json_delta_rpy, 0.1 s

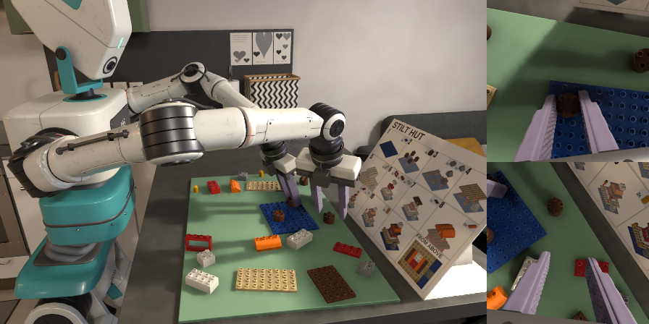R 644 -194 1009, 24 29 -93, 77 -64 -1, 48. L 607 2 939, 35 12 -93, 33 -94 0, 30. Base. Camera 353 -867 1415, 11 92 -37, 99 -13 -2

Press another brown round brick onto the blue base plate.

{"left": {"position": {"x": 0.8, "y": 0.2, "z": -2.6}, "grip": 0.00}}
